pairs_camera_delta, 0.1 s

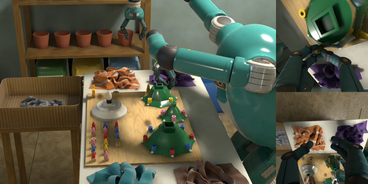R -20 -269 2113, -1 88 47, 99 -4 9, 47, tips 0 -32 145, 12 32 147, -12 31 147. L 134 -32 1986, 27 86 42, -85 2 52, 0, tips 0 4 143, 12 -15 147, -12 -1 144. Base. Camera 1714, 1 -88 -47

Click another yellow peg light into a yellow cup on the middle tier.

R: position x=-1 y=+0 z=+0 grip=+1 thumb thumb_x=+0 thumb_y=+0 thumb_z=+0 index index_x=+0 index_y=+0 index_z=+0 middle middle_x=+0 middle_y=+0 middle_z=+0 | L: position x=+1 y=-1 z=-1 rotation rx=+0.0 ry=+0.0 rz=+0.0 thumb thumb_x=+0 thumb_y=+3 thumb_z=+0 index index_x=+0 index_y=-1 index_z=+0 middle middle_x=+0 middle_y=-2 middle_z=+0 | base forward=+0 left=+0 turn_left=+0.0
